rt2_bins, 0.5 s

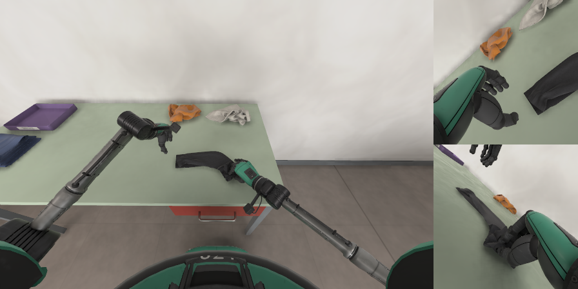R 433 -68 822, 45 35 -82, 66 49 57, 1, tips 15 34 124, 21 50 125, 3 49 127, -12 47 121, -28 87 110. L 500 206 938, -1 0 -100, -100 0 1, 52, tips 15 -13 124, 21 -80 125, 4 -81 125, -13 -81 121, -28 -83 110. Base. Head 0 46. Camera 99 0 1389, 67 0 -75, 0 -100 0

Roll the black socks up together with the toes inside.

0 132 131 138 105 157 126 255 128 128 128 128 128 128 128 128 128 128 128 128 128 127 128 128 128 128 128 128 128 116 128 128 128 128 128 128 128 128 128 128 128 128 128 128 128 128 128 128 128 128
